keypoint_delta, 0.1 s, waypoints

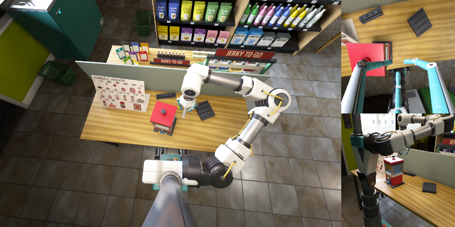R 86 749 302, 0 100 0, 70 0 -71, 39, tips 0 -26 199, 22 13 199, -22 13 199. Base. Camera 1126, 0 93 36, 100 0 0

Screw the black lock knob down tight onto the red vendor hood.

done
